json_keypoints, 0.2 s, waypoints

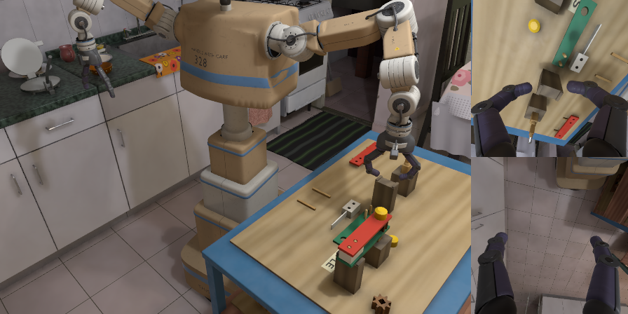R 371 -311 1108, 0 0 -100, 0 100 0, 126, tips 0 -74 146, 0 74 147. L 169 650 967, -1 -1 -100, 28 -96 1, 49, tips 0 33 131, 0 -33 132. Base. Camera 1097 857 1630, -66 -52 -55, -59 80 -6
{"right": {"points": [371.7, -310.9, 1227.6, 371.3, -384.1, 1107.7, 371.4, -238.0, 1107.5], "thumb": [0.0, -74.4, 146.1], "index": [0.0, 73.6, 146.7]}, "left": {"points": [169.2, 651.2, 1086.9, 178.0, 617.4, 967.1, 159.0, 683.4, 966.8], "thumb": [0.0, 32.7, 130.7], "index": [0.0, -32.6, 131.5]}, "base": [0.0, 0.0, 0.000]}

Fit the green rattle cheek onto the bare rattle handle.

{"right": {"points": [370.8, -310.9, 1228.0, 370.5, -384.1, 1108.0, 370.6, -238.0, 1107.9]}, "left": {"points": [198.5, 639.9, 1084.2, 201.8, 605.0, 964.3, 195.1, 673.8, 964.0], "thumb": [0.0, 33.1, 131.4], "index": [0.0, -32.8, 131.6]}, "base": [0.0, 0.2, 0.000]}
